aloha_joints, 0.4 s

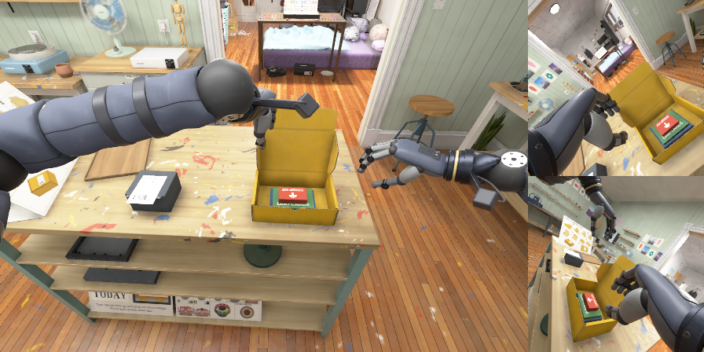R joints 55 75 -59 103 142 -34 -60, 544 -249 221, 28 52 -81, 51 63 58, 31, tips 15 24 124, 21 70 125, 4 70 125, -13 71 122, -28 73 109. L joints 95 24 -80 105 48 -79 68, 585 -13 307, 28 -7 -96, -92 25 -29, 40, tips 15 -20 124, 21 -74 125, 4 -75 125, -13 -75 121, -27 -77 109. Torso joints 714. Base. Head -1 42. Camera 134 -2 592, 74 -1 -67, -2 -100 0
[1.663, 0.416, -1.399, 1.837, 0.839, -1.375, 1.182, 0.42, 0.015, -0.020, 0.124, 0.021, -0.074, 0.125, 0.004, -0.075, 0.125, -0.013, -0.075, 0.121, -0.027, -0.077, 0.109, 0.967, 1.311, -1.035, 1.793, 2.470, -0.596, -1.049, 0.32, 0.015, 0.024, 0.124, 0.021, 0.070, 0.125, 0.004, 0.070, 0.125, -0.013, 0.071, 0.122, -0.028, 0.073, 0.109, 0.714, 0.000, 0.000, 0.000, -0.019, 0.731]

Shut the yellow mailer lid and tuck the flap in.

[1.664, 0.142, -1.434, 1.429, 0.729, -1.328, 1.200, 0.39, 0.015, -0.021, 0.124, 0.021, -0.072, 0.125, 0.004, -0.074, 0.125, -0.013, -0.073, 0.121, -0.027, -0.077, 0.109, 0.699, 1.022, -0.737, 1.328, 2.644, -1.046, -1.536, 0.28, 0.015, 0.028, 0.125, 0.021, 0.067, 0.125, 0.004, 0.068, 0.125, -0.013, 0.068, 0.122, -0.028, 0.071, 0.109, 0.713, 0.000, 0.000, 0.000, -0.018, 0.731]
